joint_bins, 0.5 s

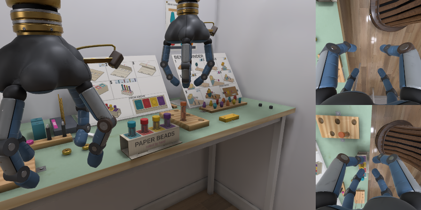R joints 27 85 -122 125 66 -68 -32, 437 -36 198, 0 0 -100, -73 68 0, 41, tips 0 -30 179, 30 0 179, 0 31 179, -30 0 179. L joints 83 82 -144 138 40 -65 119, 304 340 128, 0 0 -100, -68 -73 0, 99, tips 0 60 179, 60 0 178, 0 -60 179, -60 0 179. Torso joints 536. Base. Camera -33 361 283, 82 -51 -25, -53 -85 -2

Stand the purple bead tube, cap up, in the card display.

done
